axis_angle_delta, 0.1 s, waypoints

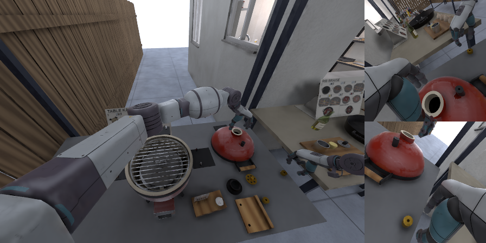R 657 -541 81, 1 -1 -100, 91 40 1, 27, tips 21 25 153, 22 91 155, 9 54 93. L 817 -228 188, 0 1 -100, -38 93 1, 88, tips 21 -4 154, 34 -112 155, 9 -112 155. Base. Head 12 41. Camera 187 17 731, 74 15 -66, 20 -98 0

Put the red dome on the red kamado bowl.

right position: 0.0 0.1 0.1; rotation: -0.80 -0.07 -0.59 0.4; gripper: 2.7; thumb: 0.0 0.0 0.0; index: 0.0 0.0 0.0; middle: 0.0 -0.1 -0.1
left position: -0.1 0.0 -1.8; rotation: -0.17 -0.23 0.96 0.7; gripper: 8.7; thumb: 0.0 0.0 0.0; index: 0.0 0.0 0.0; middle: 0.0 0.0 0.0
base: 0.0 0.0 0.0
head: -0.1 0.0
